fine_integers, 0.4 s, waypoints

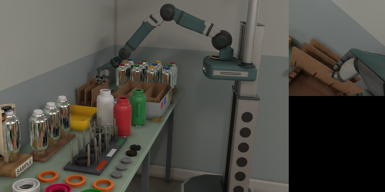R 761 -71 124, 15 8 -99, 96 -26 12, 2, tips 15 35 124, 16 59 125, 7 44 74. Base. Camera 312 2149 689, 8 -96 -27, -100 -9 4
76139,-7107,12422,24530,18988,2588,186,1529,3459,12380,1568,5927,12517,655,4364,7389,0,0,0

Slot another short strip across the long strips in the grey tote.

76177,-7099,11610,24524,19000,2600,199,1534,3434,12385,1590,5969,12519,653,4357,7392,3,0,-5
